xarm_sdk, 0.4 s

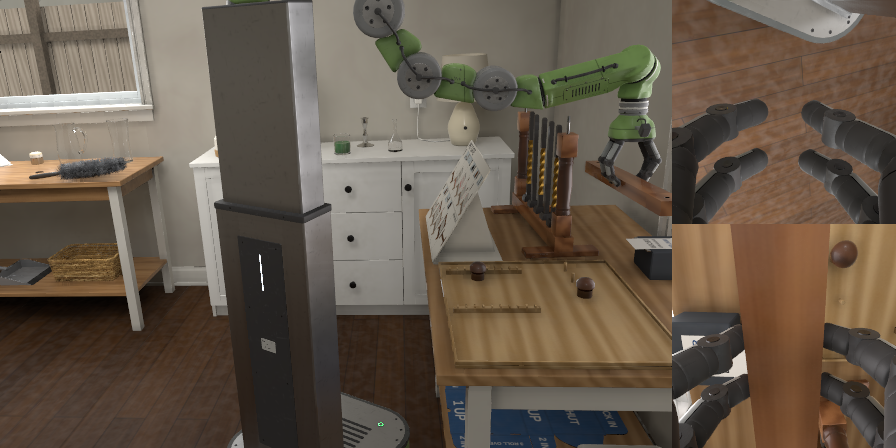R 321 -709 1029, -4 -3 -100, -49 87 0, 39, tips 19 -27 146, 18 28 146, -18 28 146, -18 -27 146. L 75 287 606, -36 -2 -93, -88 -33 34, 20, tips 18 18 146, 18 -18 146, -18 -18 146, -18 18 146. Base. Camera -1163 -929 1402, 77 55 -31, 56 -82 -5
right.set_servo_cartesian([320.9, -709.1, 1029.4, -179.9, -2.9, -150.5])
right.set_gripper_position(264)
right.move_thumb(18.6, -27.3, 145.7)
right.move_index(18.4, 27.8, 145.8)
right.move_middle(-18.4, 27.8, 145.9)
right.move_ring(-18.4, -27.4, 146.1)
left.set_servo_cartesian([74.9, 286.6, 606.1, 159.9, 5.9, -71.7])
left.set_gripper_position(137)
left.move_thumb(18.4, 18.2, 146.3)
left.move_index(18.4, -18.1, 146.4)
left.move_middle(-18.4, -18.4, 146.5)
left.move_ring(-18.4, 18.4, 146.5)
base.move(0.0, 0.0, 0.0)

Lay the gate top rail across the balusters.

right.set_servo_cartesian([405.2, -670.9, 1077.8, -180.3, -2.4, -150.8])
right.set_gripper_position(166)
right.move_thumb(18.6, 3.1, 132.5)
right.move_index(18.4, -14.1, 125.1)
right.move_middle(-18.4, -14.3, 124.6)
right.move_ring(-18.4, 15.2, 124.8)
left.set_servo_cartesian([74.7, 286.8, 606.2, 159.9, 5.8, -71.7])
left.move_thumb(18.4, 18.4, 146.4)
left.move_index(18.4, -18.4, 146.4)
left.move_middle(-18.4, -18.7, 146.6)
left.move_ring(-18.4, 18.6, 146.6)
base.move(0.1, 0.1, 0.0)
